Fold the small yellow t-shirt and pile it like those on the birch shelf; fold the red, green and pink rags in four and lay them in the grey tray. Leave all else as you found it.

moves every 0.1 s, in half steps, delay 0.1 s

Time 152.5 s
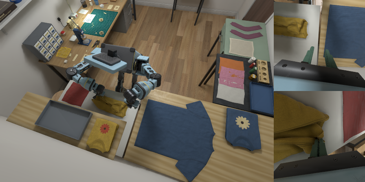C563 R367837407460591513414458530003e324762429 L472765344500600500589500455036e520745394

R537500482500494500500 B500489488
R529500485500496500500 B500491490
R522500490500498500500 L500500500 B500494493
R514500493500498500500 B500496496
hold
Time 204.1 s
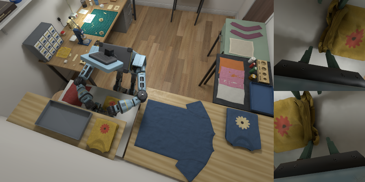C563 R382836356517599498471503404045e332793422 L415836346485599508530497595045e491792377

R493502459475504504500e493494502 L482502463477496511500
R491500462478504504500 L486500464478496510500
R492502469480504504500 L490502469481496507500
R494502476485504505500 L491500476486496507500
R496502486490502502500 L495500485492498503500
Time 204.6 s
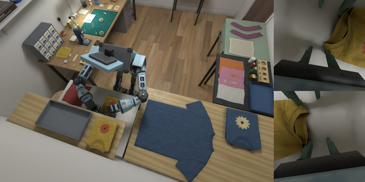C563 R380837346512596475468480408045e330793423 L411837336476596485525521594045e493792378

R498500493 L497500492496500502500
R497500497499500501500
hold
hold
hold
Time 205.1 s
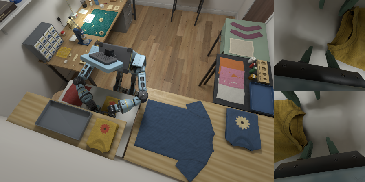C563 R379837344511595472467476408045e330793423 L410837334475595483525524594045e493792378

hold
R500488503 L503488503
R500472506499500501497 L505472507499498499497
R499454513497502503500 L508454512496498499500
R501444520497502503500 L508444518494500498500
R503446527499502504500 L511448523
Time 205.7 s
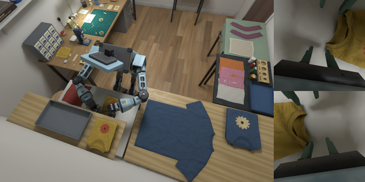C563 R379831346509595471467475409042e329790423 L411831336476595481524525594042e494789377

R505458534500500506500 L513458530497498497500
R508472542504500504500e485478508 L518472540500498494500e517476502
R510482552509500502497 L519480551505500491500
R515486561511498502500 L521486561508502491497
R520488568513498503500 L521488567508502491500
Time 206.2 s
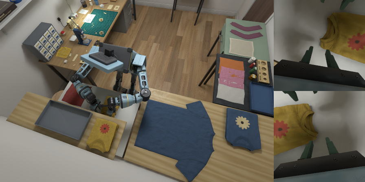C563 R381821356506596472467476409041e325784425 L415821345480596480525525594042e498783378

R522490572513498503500 L523492574509502490500
R523494576511498502500 L525494575509500490500
R522496572511500502500e492492506 L522498572509500492500e511492502
R521500570513500503500 L521500570509502492500e513490503
R521504567513498503497 L521506567508502491500
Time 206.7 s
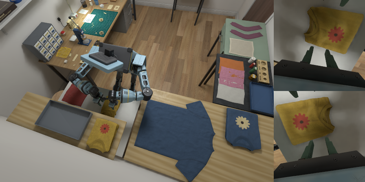C563 R386819375503598483469484406039e322783427 L421819365488598487527516595039e502781379

R520512565513498501500 L521512564509500490497
R518520564513500501500 L520520565511500491500
R520524563513500501500 L520524563511500491500
R519526557511500502500 L518526558509500492500
R516526549511500502500 L514526550508500494500
